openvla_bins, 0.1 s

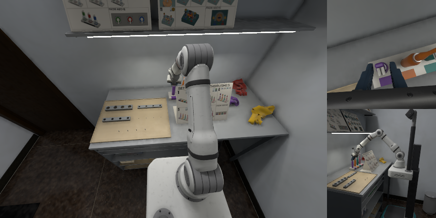R 94 -220 952, 8 14 99, 99 11 -9, 32. Base. Camera 759, 0 -63 -77

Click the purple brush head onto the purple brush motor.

128 123 122 128 128 128 84 128 128 128
